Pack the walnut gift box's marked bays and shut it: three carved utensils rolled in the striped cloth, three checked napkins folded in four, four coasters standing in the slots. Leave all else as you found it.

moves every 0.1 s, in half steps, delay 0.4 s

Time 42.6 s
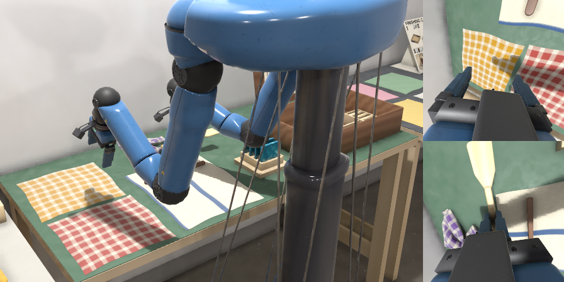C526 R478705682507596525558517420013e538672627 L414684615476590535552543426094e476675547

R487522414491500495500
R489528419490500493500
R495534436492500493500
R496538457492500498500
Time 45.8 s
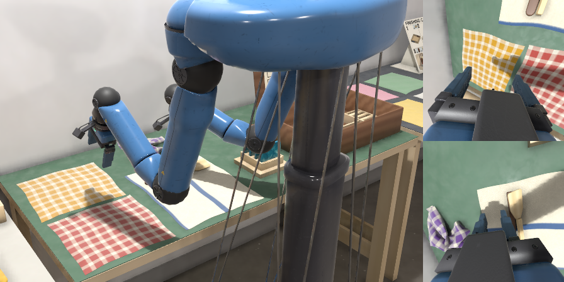C526 R483706672514596526558514420032e542675620 L414684615476590535552543426094e476675547

R544494587502502492500
R550496582502502492500
R557502578501502490500
R563508574500502487500
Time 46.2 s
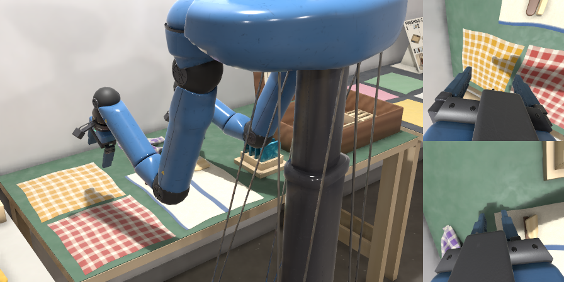C526 R492704692519594527558511419035e541673627 L414684614476590535552543426094e476675547

R566508573500502485500
R566508573500502485500
R566508571500504487500
R568508571500504487500
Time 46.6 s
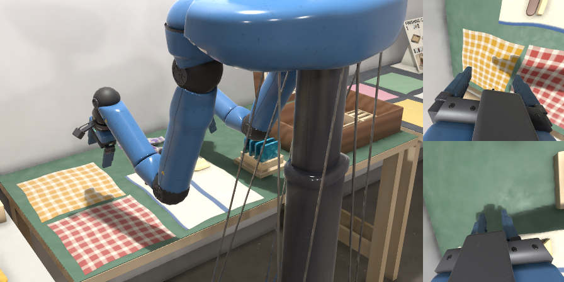C526 R504704710526593527557507418035e540671636 L414684614476590535552543426094e476675547

R568508571500502487500
R564508570500502487500
R558508564502502488500
R550506555501502490500
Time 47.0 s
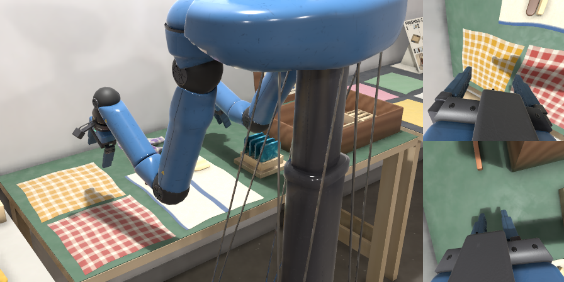C526 R519706726536590525555500417035e541667644 L414684615476590535552543426094e476675547

R534504538500502492500
R520502523
R510500509
hold
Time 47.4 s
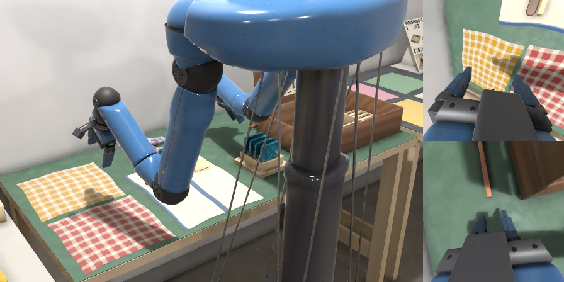C526 R533709741545586524554495416035e543662654 L414684615476590535552543426094e476675547

hold
hold
hold
R501502503
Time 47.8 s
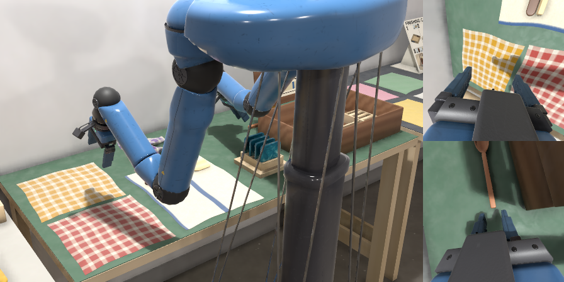C526 R537709745548585523553493415035e543660659 L414684615476590535552543426094e476675547

R505506504
R513510506
R520514510498500499497
R523518513
R527522515
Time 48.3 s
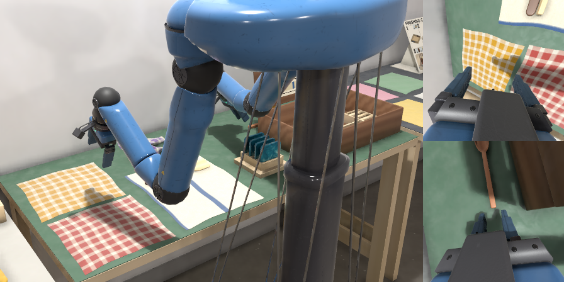C526 R538709745548585524553494416035e543660659 L414684615476590535552543426094e476675547

R527524515501500498500
R526522512
R520522510
R516520509
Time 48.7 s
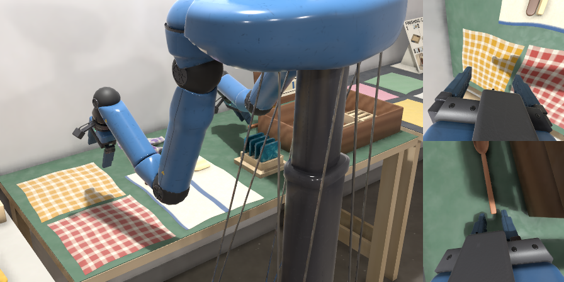C526 R542713748548585523553492416033e544659660 L414684615476590535552543426094e476675547

R510514507
R507508504
R503504503
hold
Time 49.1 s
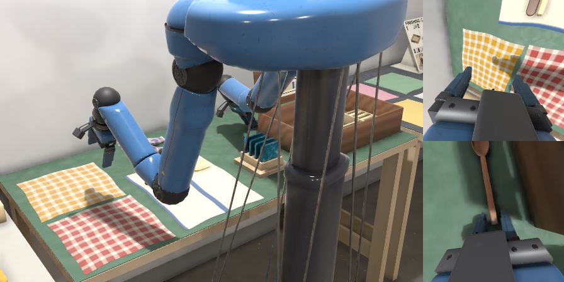C526 R547718750549584522553492415032e546658663 L414684615476590535552543426094e476675547

R502502501498500499500
hold
hold
R500502500500500500468
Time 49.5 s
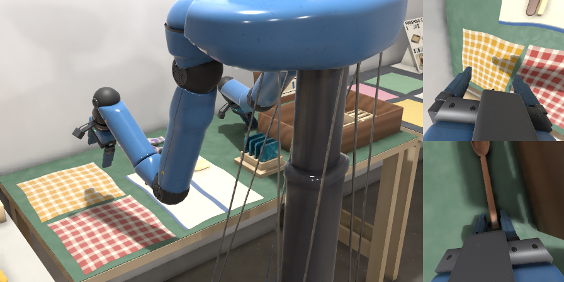C526 R548720751549584523553492416032e546657664 L414684614476590535552543426094e476675547

hold
hold
hold
hold
hold
